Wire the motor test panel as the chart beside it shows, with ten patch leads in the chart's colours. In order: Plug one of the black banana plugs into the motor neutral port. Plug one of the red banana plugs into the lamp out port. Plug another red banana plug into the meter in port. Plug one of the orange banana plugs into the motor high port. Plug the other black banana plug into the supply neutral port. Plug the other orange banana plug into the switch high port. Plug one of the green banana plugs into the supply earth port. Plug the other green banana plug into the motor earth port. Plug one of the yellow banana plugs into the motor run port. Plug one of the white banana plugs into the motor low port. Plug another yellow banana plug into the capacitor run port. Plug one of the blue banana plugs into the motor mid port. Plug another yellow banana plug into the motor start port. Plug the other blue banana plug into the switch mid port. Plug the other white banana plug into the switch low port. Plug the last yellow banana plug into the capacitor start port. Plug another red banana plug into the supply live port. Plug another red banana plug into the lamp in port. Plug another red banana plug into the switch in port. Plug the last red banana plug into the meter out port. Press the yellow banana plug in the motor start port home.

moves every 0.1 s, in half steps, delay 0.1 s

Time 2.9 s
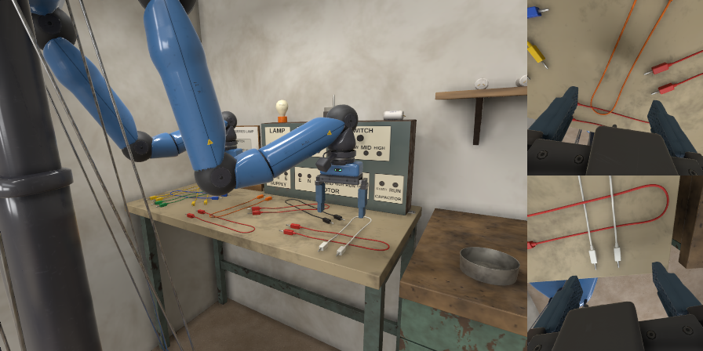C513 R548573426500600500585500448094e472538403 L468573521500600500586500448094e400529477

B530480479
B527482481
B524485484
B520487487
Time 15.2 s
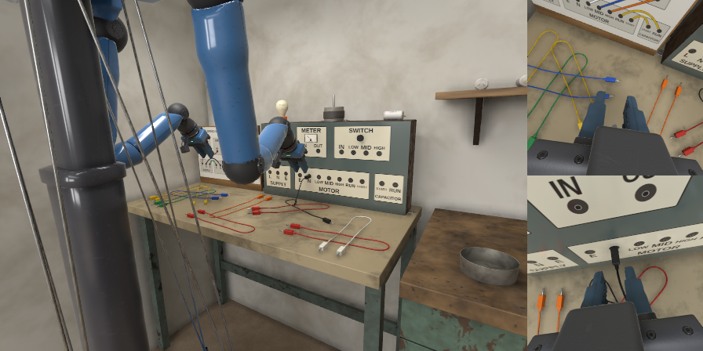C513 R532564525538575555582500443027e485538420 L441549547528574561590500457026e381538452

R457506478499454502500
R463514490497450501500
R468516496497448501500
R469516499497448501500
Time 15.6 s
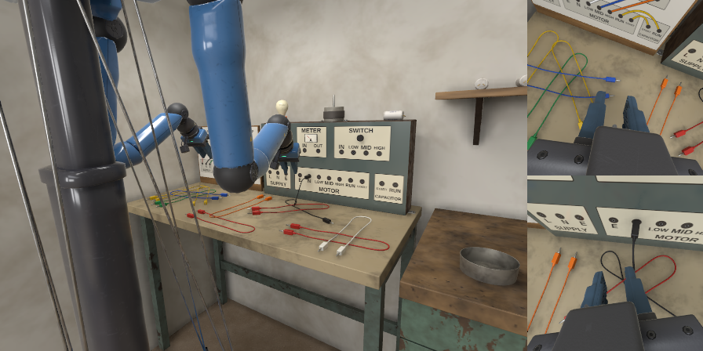C513 R522564519518576563596500472027e482539410 L440549547528574561590500457026e381538452

R467516498498448499500
R468516496498448499500
R468514496496450499500
R468516496496450499500
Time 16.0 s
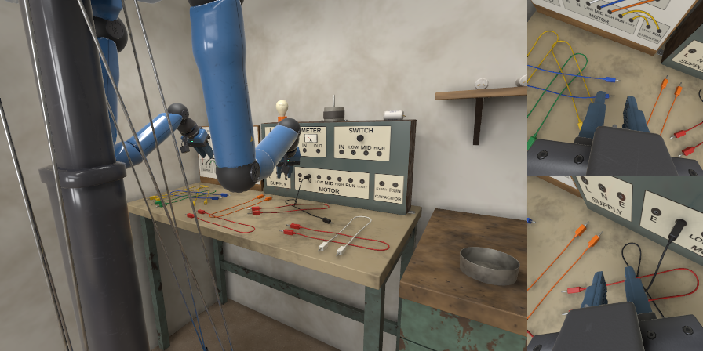C513 R514568518492577564599500512027e483539411 L441549547528574561590500457026e381538452

R469516499498448499500
R469516499498448499500
R470516497498448499500
R468516496498448499500
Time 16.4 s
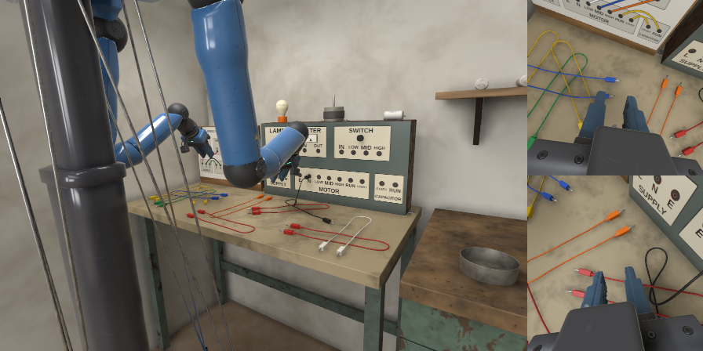C513 R507571518469578555587500550027e487538417 L441549547528574561590500457026e381538452

R468514496496450499500
R468514496497450497500
R470516497499450497500
R470520497499450497500
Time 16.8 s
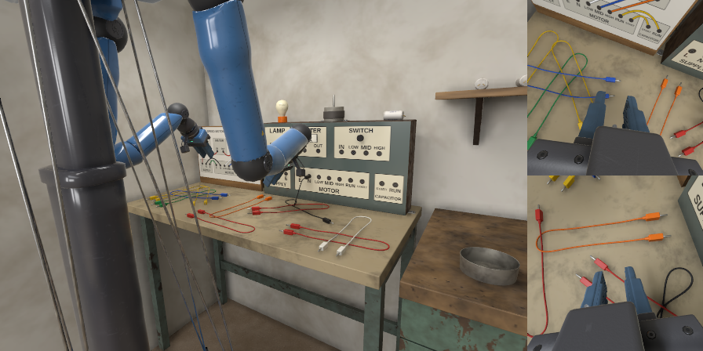C513 R500575517451579537561500579027e491536425 L441549547528574561590500457026e381538452

R468522496499450497503
R471534497499454497500
R478546497501462498500
R488542498500480500500
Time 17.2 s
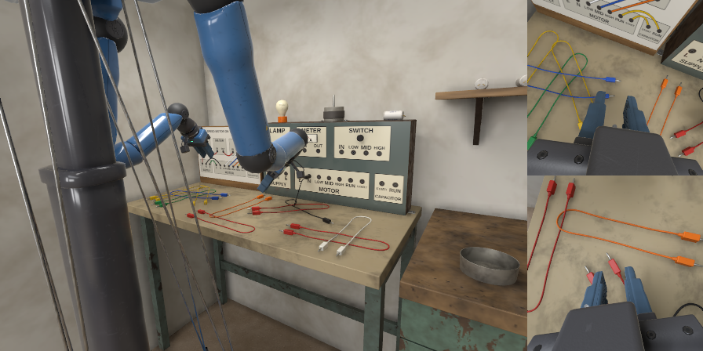C513 R493581516443580516527500596028e493533434 L441549547528574561590500457026e381538452

R496530499
R501516498
hold
R500500500
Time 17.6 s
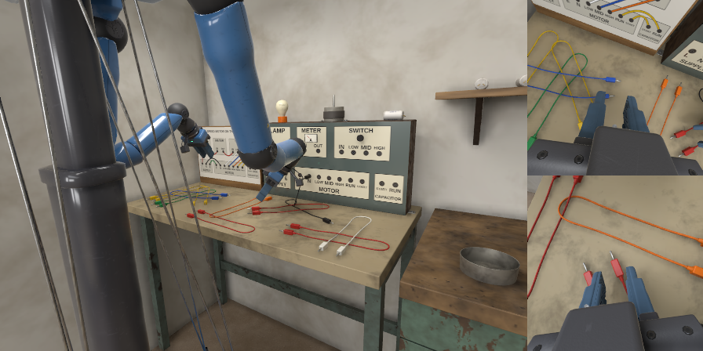C513 R492588516441580510518500598030e494532437 L441549547528574561590500457026e381538452

hold
hold
hold
R500498500
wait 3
R491510503501498498500
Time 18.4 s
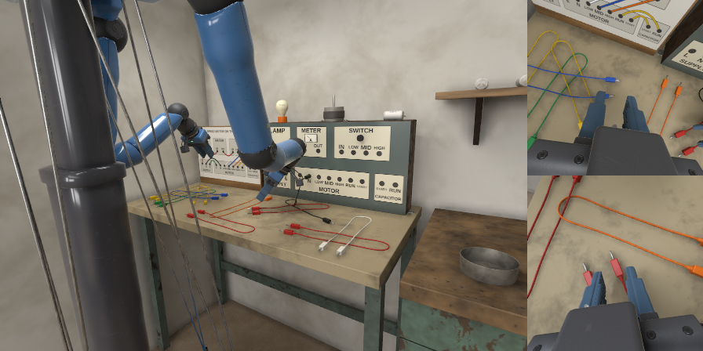C513 R492588516441580511518500598030e494532437 L441549547528574561590500457026e381538452

R482522505501496498500
R480534504
R480540504500498500500
R486532504
